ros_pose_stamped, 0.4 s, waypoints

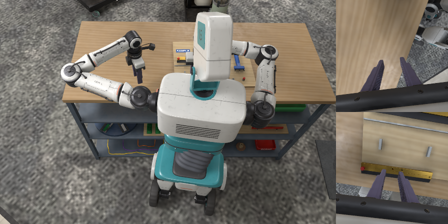R 383 27 81, 1 1 -100, 18 -98 -1, 34. L 305 324 109, -1 0 -100, -83 -55 1, 45. Base. Camera -572 52 1206, 53 7 -84, 15 -99 2
right_pose: {position: {x: 0.3829, y: 0.0269, z: 0.0813}, orientation: {x: -0.996, y: -0.089, z: -0.006, w: 0.004}}
right_gripper: {position: 0.0344}
left_pose: {position: {x: 0.3046, y: 0.3244, z: 0.1092}, orientation: {x: 0.881, y: -0.474, z: -0.002, w: 0.003}}
left_gripper: {position: 0.0453}
base: {forward: 0.0000, left: 0.0000, turn_left: 0.000}

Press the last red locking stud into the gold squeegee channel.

right_pose: {position: {x: 0.4284, y: -0.1305, z: 0.0793}, orientation: {x: -0.996, y: -0.089, z: -0.002, w: 0.000}}
left_pose: {position: {x: 0.3046, y: 0.3245, z: 0.1092}, orientation: {x: 0.881, y: -0.473, z: -0.002, w: 0.003}}
